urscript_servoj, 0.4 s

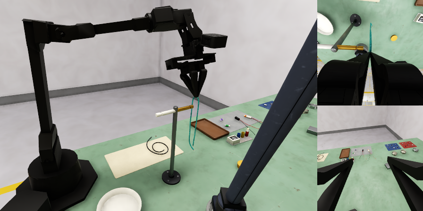R joints -68 -46 132 67 101 91, 266 -487 321, 78 48 -40, 52 -85 -1, 66. L joints 62 5 78 20 92 -78, 187 84 270, -25 -24 -94, 63 -78 3, 1. Camera -309 131 439, 91 11 -39, 13 -99 2
servoj([-1.1836, -0.8050, 2.2975, 1.1661, 1.7543, 1.5837]) # right
rq_move(0) # right
servoj([1.0836, 0.0795, 1.3604, 0.3405, 1.5980, -1.3584]) # left
rq_move(251) # left

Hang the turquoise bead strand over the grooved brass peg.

servoj([1.1014, 0.0366, 1.4225, 0.3404, 1.5734, -1.3522]) # left
rq_move(253) # left
